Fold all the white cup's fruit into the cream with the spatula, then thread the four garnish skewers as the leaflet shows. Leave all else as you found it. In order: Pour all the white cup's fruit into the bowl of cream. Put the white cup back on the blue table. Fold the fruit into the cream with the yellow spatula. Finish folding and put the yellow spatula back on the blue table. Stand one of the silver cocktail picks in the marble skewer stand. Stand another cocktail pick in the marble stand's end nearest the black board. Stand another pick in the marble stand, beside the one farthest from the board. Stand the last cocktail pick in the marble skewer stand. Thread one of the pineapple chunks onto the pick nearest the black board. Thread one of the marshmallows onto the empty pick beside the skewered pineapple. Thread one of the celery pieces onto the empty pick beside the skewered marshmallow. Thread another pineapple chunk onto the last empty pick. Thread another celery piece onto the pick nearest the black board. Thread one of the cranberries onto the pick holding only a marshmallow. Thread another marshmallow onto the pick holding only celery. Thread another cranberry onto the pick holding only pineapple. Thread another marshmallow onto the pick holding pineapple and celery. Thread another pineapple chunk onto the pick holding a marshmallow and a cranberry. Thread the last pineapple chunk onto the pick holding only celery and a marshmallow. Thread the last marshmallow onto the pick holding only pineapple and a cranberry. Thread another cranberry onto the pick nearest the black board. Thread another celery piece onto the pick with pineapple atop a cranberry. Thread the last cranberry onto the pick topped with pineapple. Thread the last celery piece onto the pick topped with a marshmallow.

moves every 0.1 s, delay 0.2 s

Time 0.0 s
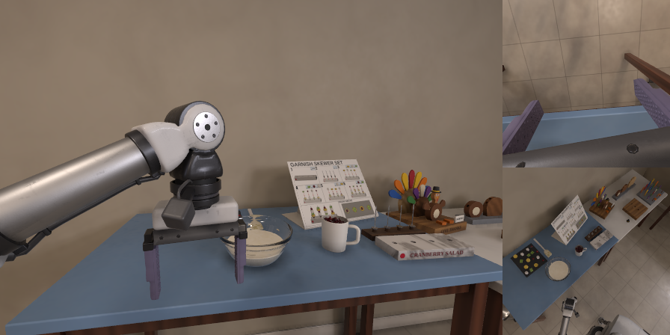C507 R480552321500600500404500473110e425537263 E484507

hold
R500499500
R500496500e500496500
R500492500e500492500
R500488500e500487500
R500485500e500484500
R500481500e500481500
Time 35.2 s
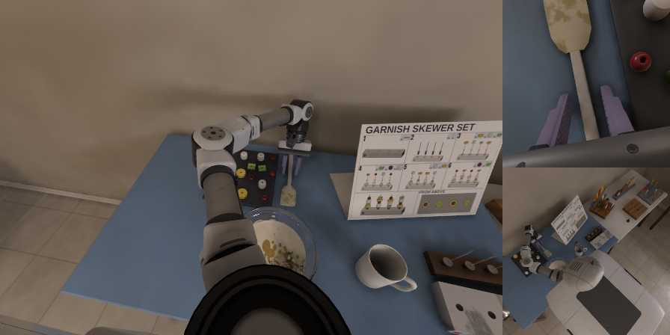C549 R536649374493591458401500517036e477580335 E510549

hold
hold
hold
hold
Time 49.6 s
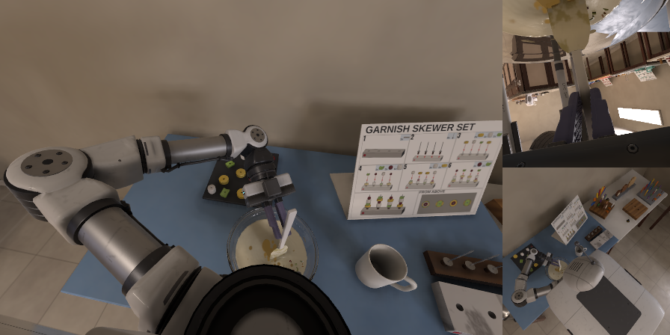C549 R516609300531542415594500534012e428561298 E510549

R474499498
R486503475
R501504462
R517499465
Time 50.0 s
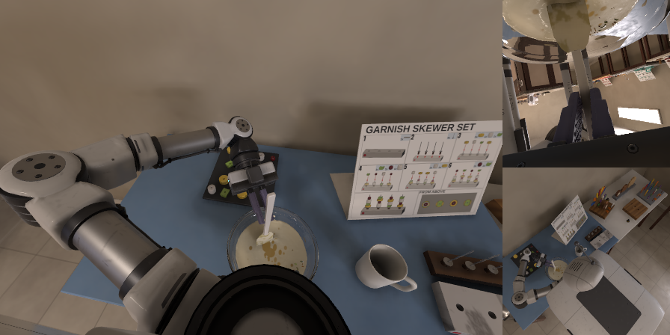C549 R508609299531542415594500534012e425560292 E510549

R526493479
R525498503
R516505525
R498503537
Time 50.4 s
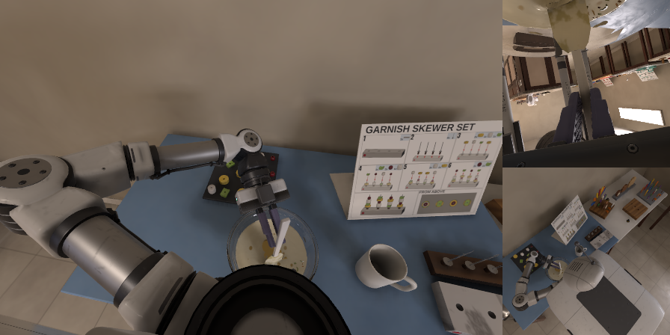C549 R517608294531542415594500534012e425559293 E510549

R483498537
R474496520
R474498498
R486503475
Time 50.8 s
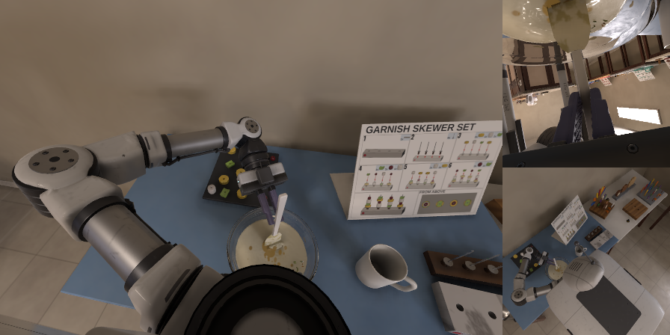C549 R511608305531542415594500534012e427561297 E510549

R501505461
R517499465
R526493479
R525498503
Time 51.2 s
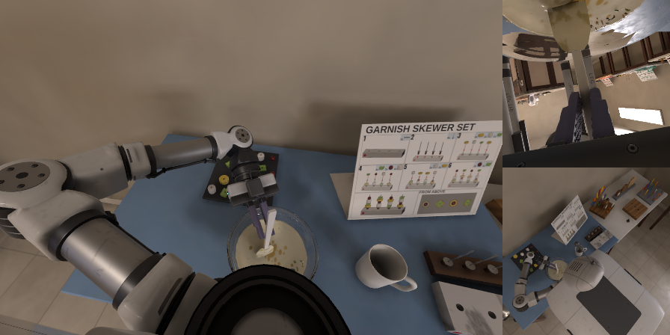C549 R511609293531542415594500534012e423559289 E510549

R516505525
R498503538
R483498537
R474496519
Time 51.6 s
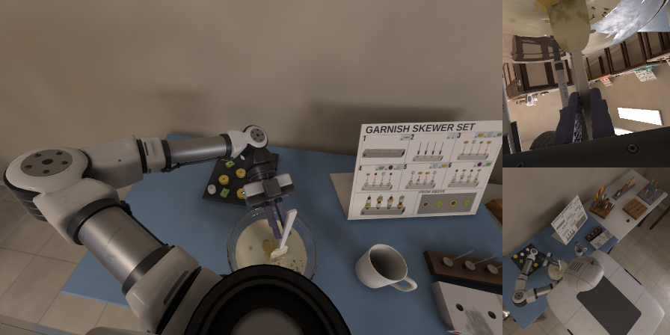C549 R517609300531542415594500534012e428561298 E510549

R474498498
R486503475
R501505462
R517499465
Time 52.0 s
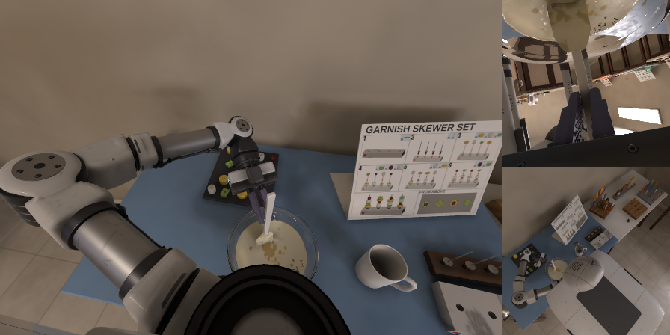C549 R508608301531542415594500534012e425560292 E510549

R526493479
R525498503
R516505525
R498503537
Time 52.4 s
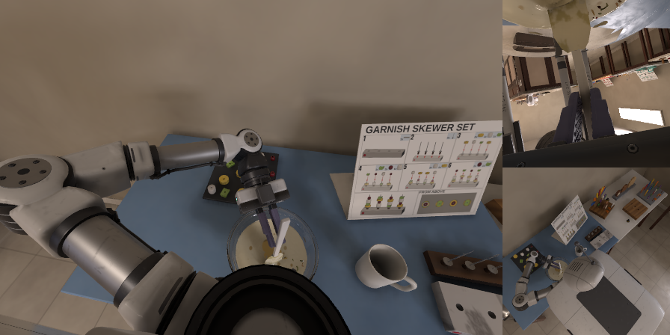C549 R516608292531543415594500534012e425559294 E510549

R483498537
R474496519
R474498498
R486503475
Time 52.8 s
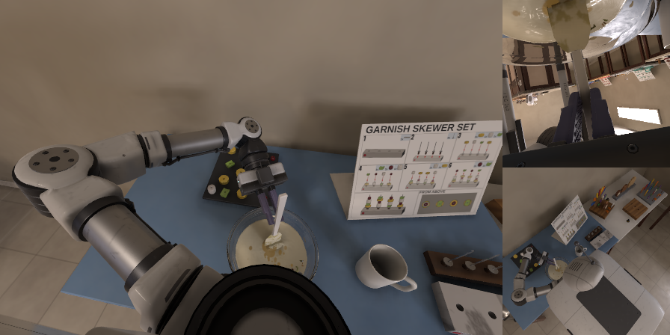C549 R510608305531542415594500534012e427561297 E510549

R501505462
R517499465
R526493479
R525498503
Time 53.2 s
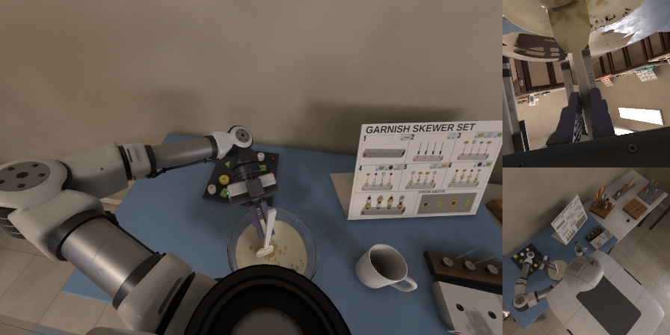C549 R512608292531542415594500534012e423559290 E510549

R516505525
R498503537
R483498537
R474496519
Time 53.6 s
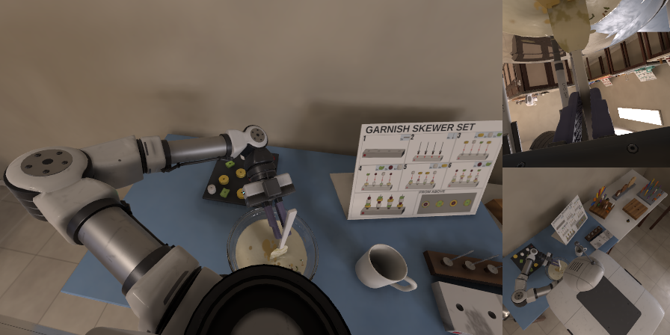C549 R515608302531542415594500534012e428561298 E510549

R474498498
R486503475
R501505462500501500500
R517499465
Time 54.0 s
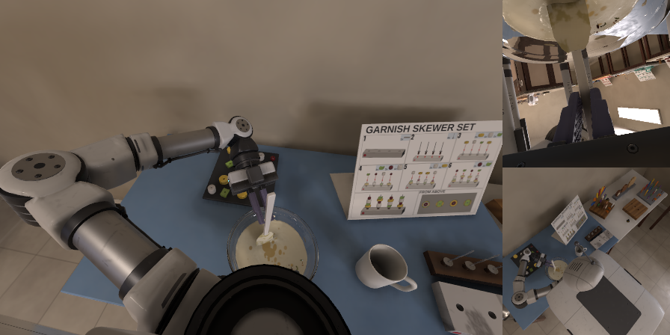C549 R508609299531542415594500534012e425560292 E510549

R525492476
R519493488
hold
hold
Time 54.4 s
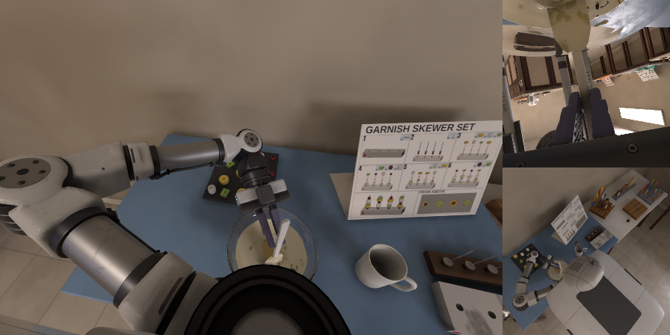C549 R515607290530543415594500533012e424558291 E510549

hold
hold
R506505515
R509508530500499500500
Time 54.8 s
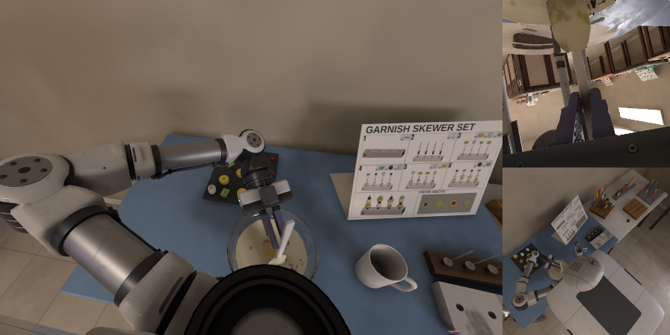C549 R515607290531542415594500534012e424559291 E510549

R498504539
R483498537
R474496519
R474499497
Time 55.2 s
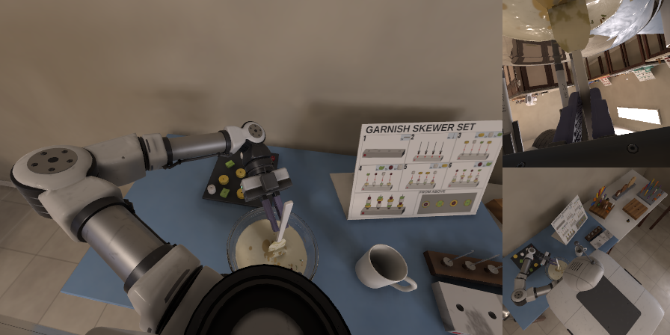C549 R514608304532542415594500535012e428561298 E510549

R486503475
R501504462
R517499465
R526494478
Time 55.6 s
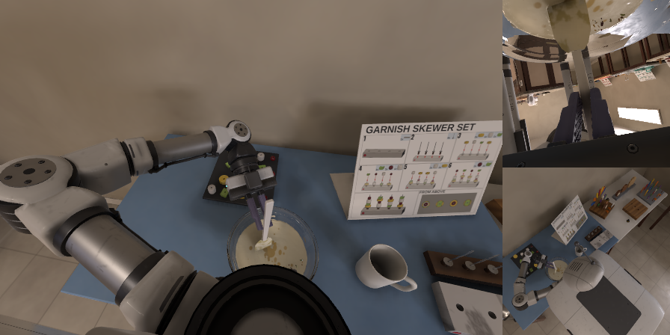C549 R508609296531542415594500535012e423560290 E510549

R524498503
R515505525
R499503538
R483497537
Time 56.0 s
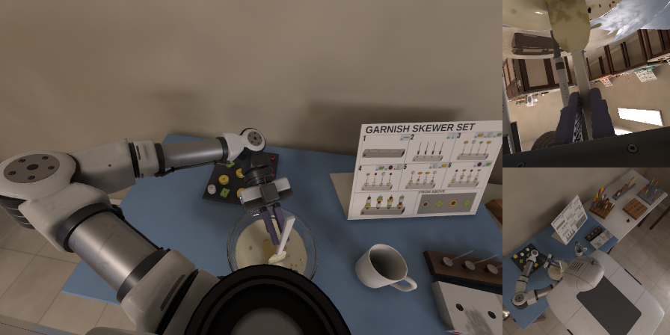C549 R517609298531542415594500534012e427560296 E510549

R474496519
R474499497
R486503475
R501504462
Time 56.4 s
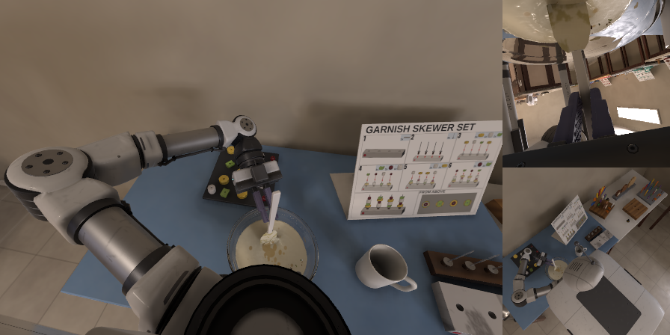C549 R509608304532542415594499535012e426560294 E510549

R517499465
R526493479
R525498504
R516505525
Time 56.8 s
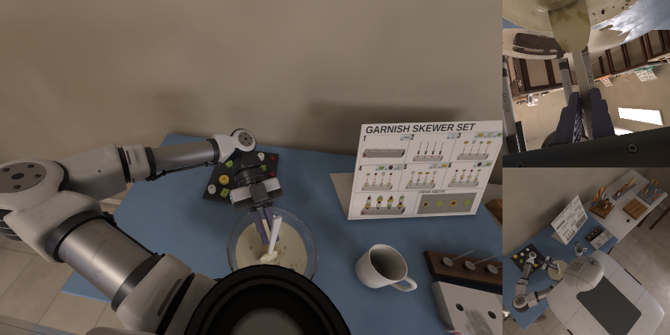C549 R514608291531543415594500534012e424559291 E510549

R498503537
R482498537
R474496520
R475499498
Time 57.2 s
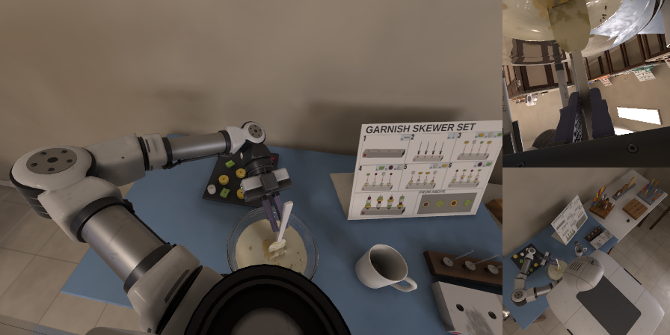C549 R513608305532542415594499535012e428561298 E510549

R486503475
R501504461
R517499465
R526493479
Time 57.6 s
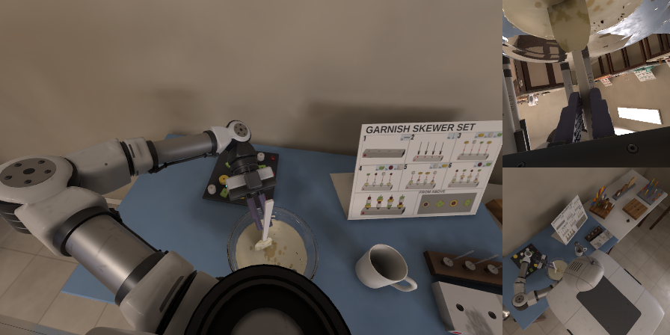C549 R508609296531542415594500535012e423560289 E510549

R525498504
R515505525
R498503537
R483498537
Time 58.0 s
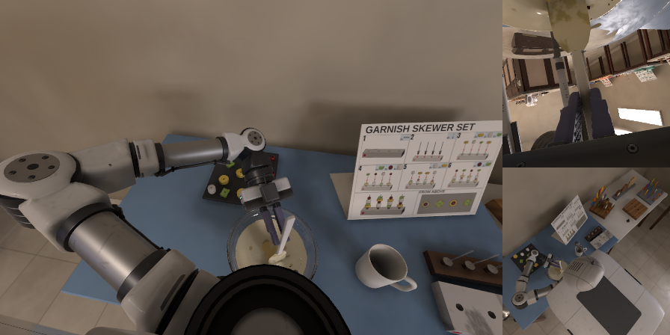C549 R517609296531542415594500534012e427560296 E510549

R475496520
R474499498
R486503475
R501504461
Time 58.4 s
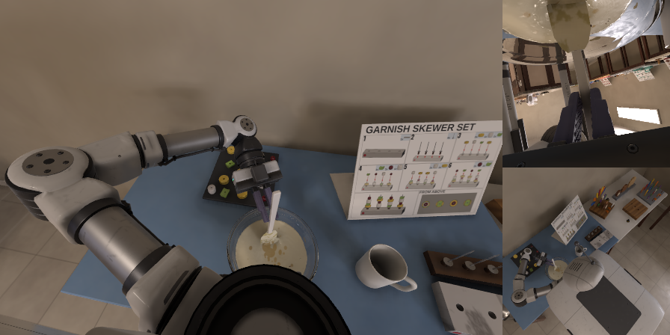C549 R509608304532542415594500535012e426560294 E510549

R517499465e496500492
R526493479e503501506
R525498503
R515505525
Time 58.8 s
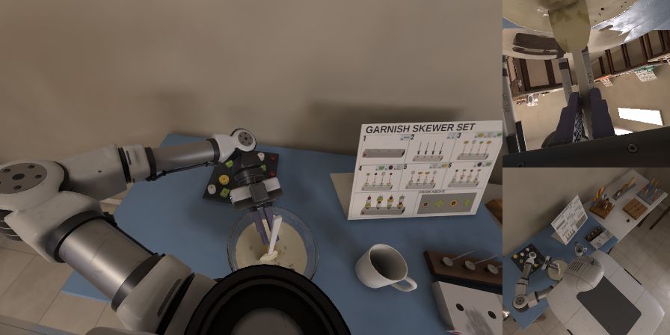C549 R515608291531543415594500534012e424560290 E510549

R498504538
R483498537
R474496519
R474498497
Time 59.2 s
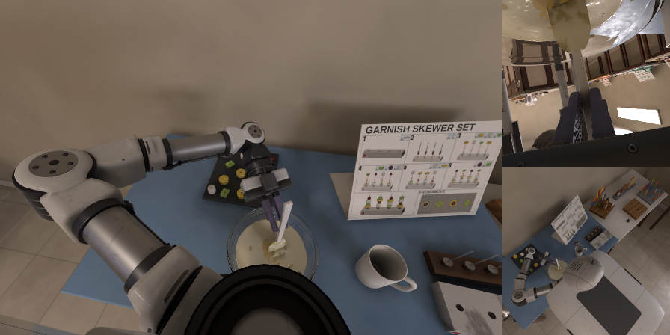C549 R514609304532542415594500535012e428562298 E510549

R486502475
R501504462
R517499465
R526494479
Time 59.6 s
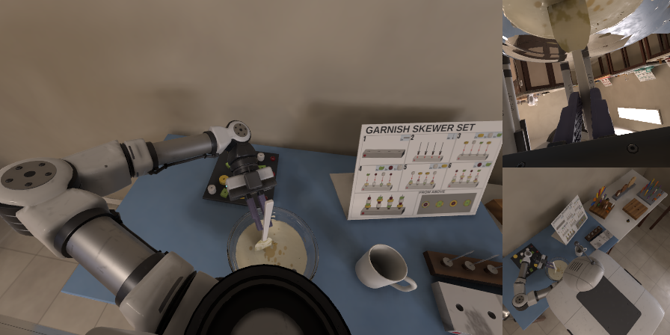C549 R508609296531542415594500535012e423561289 E510549

R525498503
R516505525
R498503538
R483498537
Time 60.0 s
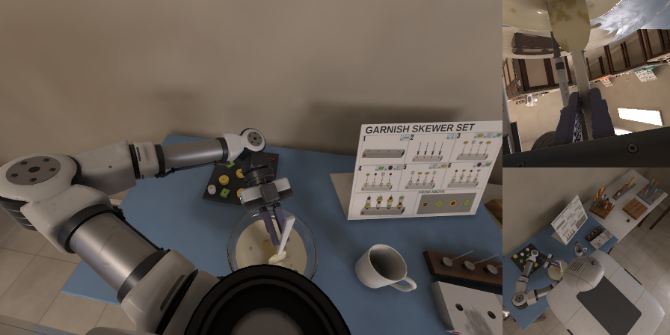C549 R517609296531542415594500534012e426561296 E510549

R474496519
R474499497
R486503475
R501504462
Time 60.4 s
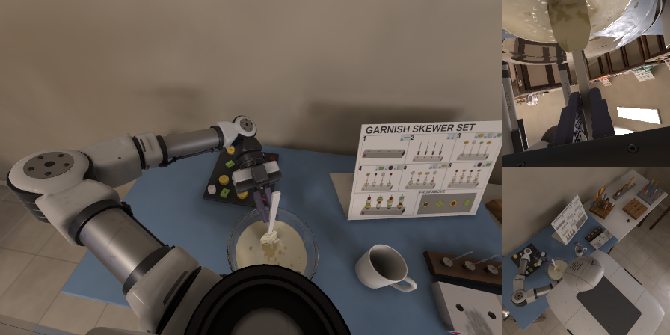C549 R508608304532542415594499535012e425561294 E510549

R517499465
R526493479
R525498504
R516505525
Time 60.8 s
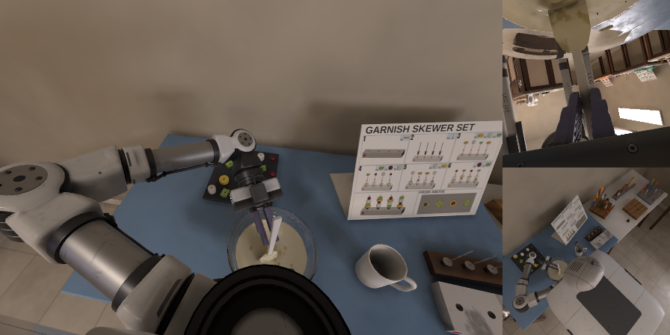C549 R515608291531543415594500534012e424560290 E510549

R498503537
R483498537
R474496520
R474499498
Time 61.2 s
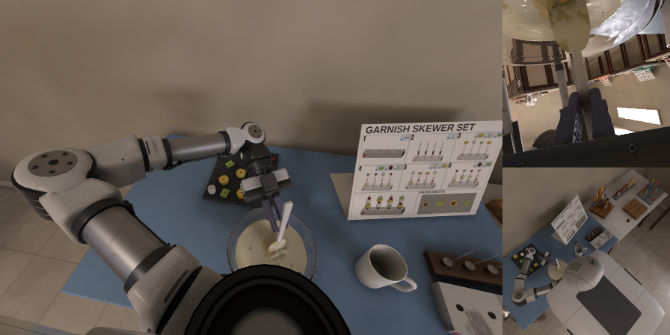C549 R513608305532542415594500535012e428562298 E510549

R486503475
R501504461
R517499465
R526493477
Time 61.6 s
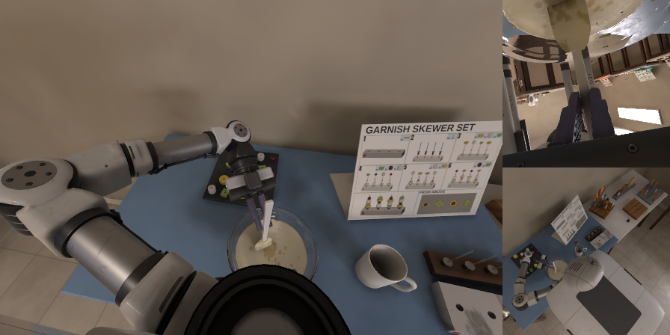C549 R509609294531542415594500535012e423561289 E510549

R519493489
R507497496
hold
hold
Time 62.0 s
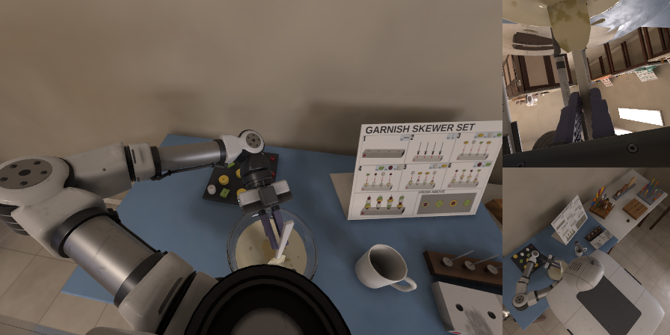C549 R515607290531543415594500534012e424559291 E510549

hold
R506505515
R509508530499501500500
R499504539
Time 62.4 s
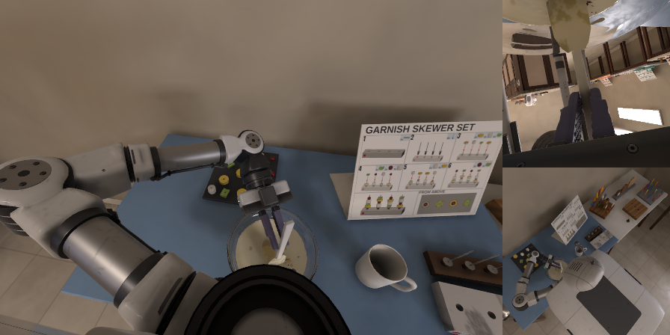C549 R516608292532542415594500535012e425560293 E510549

R484498537
R474496519
R474498497
R486502475
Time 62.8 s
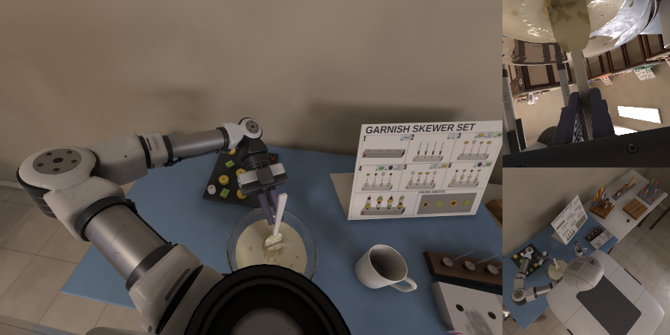C549 R511608305531541414594500534012e427562297 E510549

R501504462
R516499465
R526494479
R525498503
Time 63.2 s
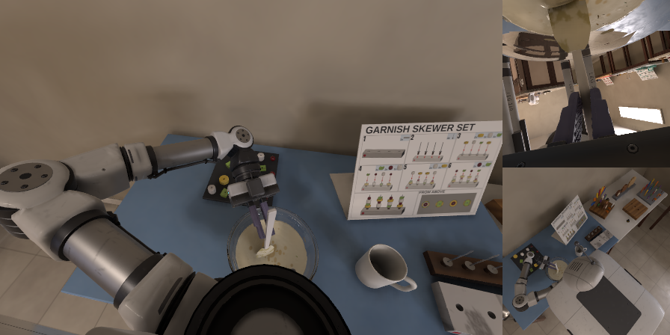C549 R512608292530542414594500534012e423561290 E510549

R516505525
R498503537
R483498537
R474496519
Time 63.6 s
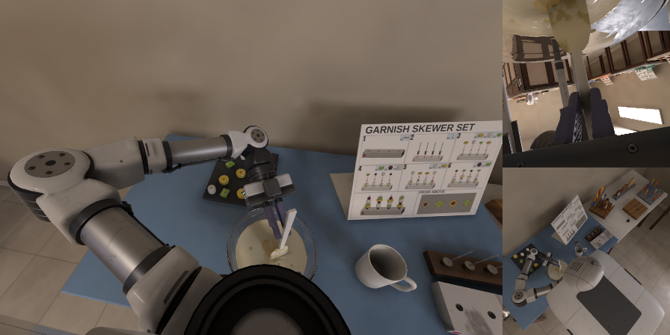C549 R515609302531541414594500534012e428562298 E510549

R474499498
R486503475
R501504462
R517499465
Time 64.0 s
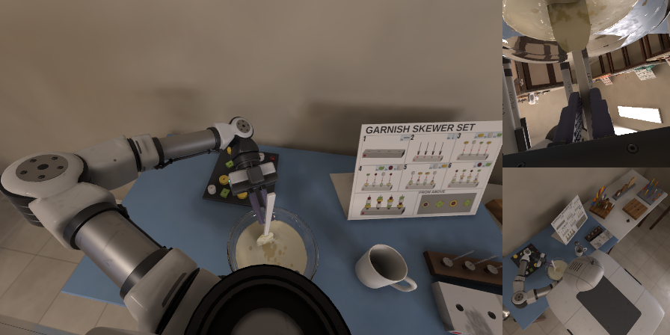C549 R508609299531542414594500534012e425561292 E510549

R526493479
R524498503
R515505525
R499503537
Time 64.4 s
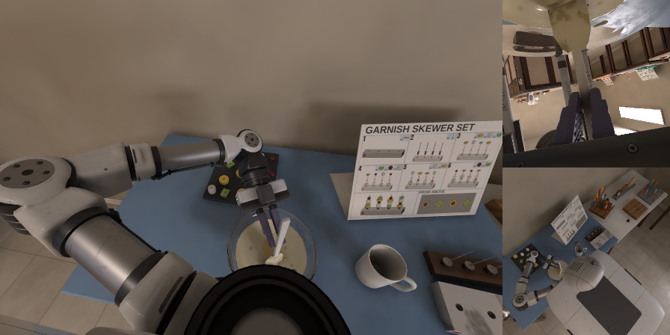C549 R517608294530542414594500533012e425560294 E510549

R484498537
R474496519
R474499498
R486503475
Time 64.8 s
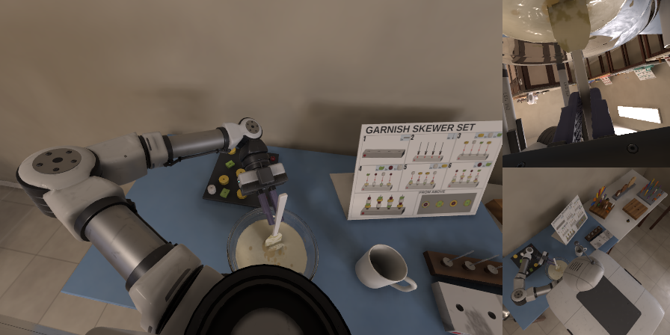C549 R511608305531541414594500534012e427562297 E510549

R501504462
R516498465
R526493479
R525498503
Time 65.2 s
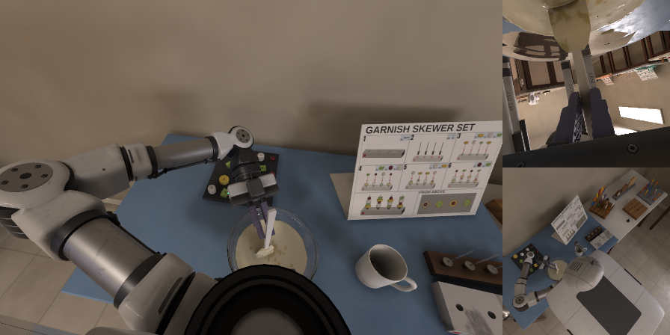C549 R511609293531542414594500534012e423560290 E510549

R516506525
R498504537
R483497537
R474496519
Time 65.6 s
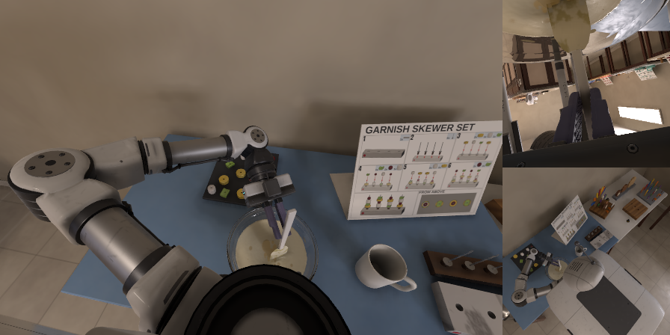C549 R517609300530541414594500533012e428562298 E510549

R474499498
R486503475
R501504462
R517498465
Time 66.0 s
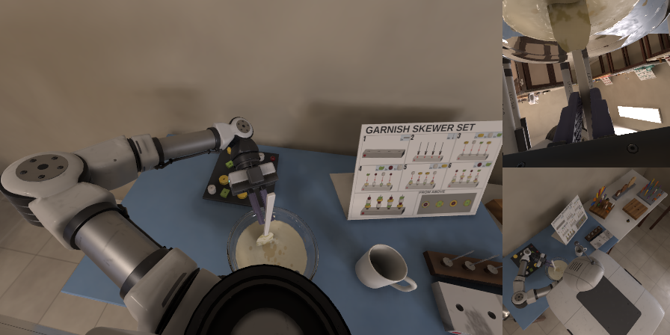C549 R508609301531542415594500534012e425561292 E510549

R526493479
R525498503
R516506525
R498503537
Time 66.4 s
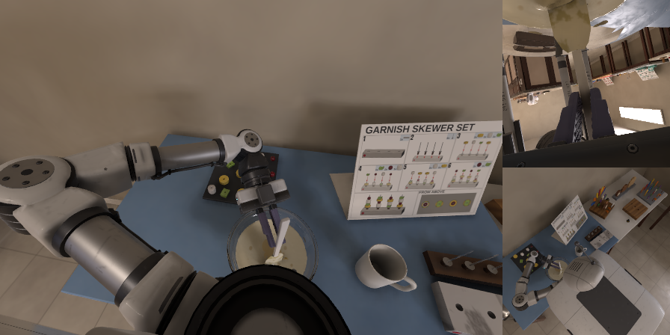C549 R516608292530542414594500533012e425560294 E510549

R483497537
R474496519
R474499498
R486503475
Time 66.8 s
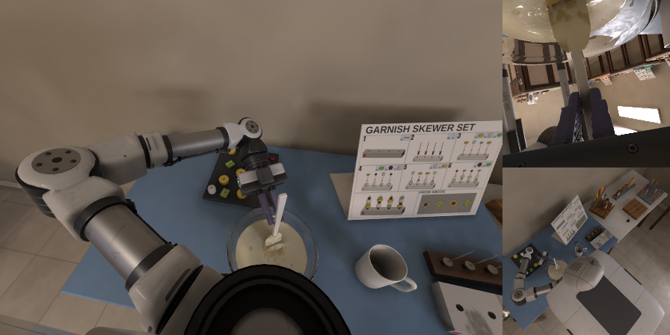C549 R511608305531541414594500534012e427561297 E510549

R501504462
R517499465
R526493479
R525498503
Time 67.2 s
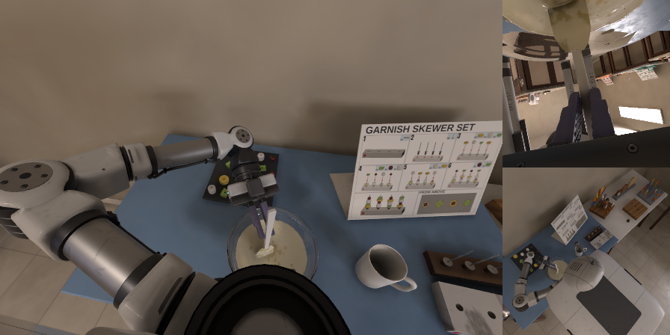C549 R511609293531542414594500534012e423560290 E510549

R516505525
R498503537
R483498537
R474496519
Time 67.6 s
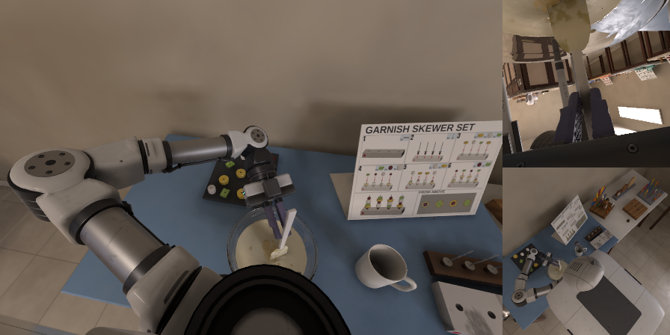C549 R515609302531541414594500534012e428562298 E510549

R474499498
R486503475
R501504462
R517498465
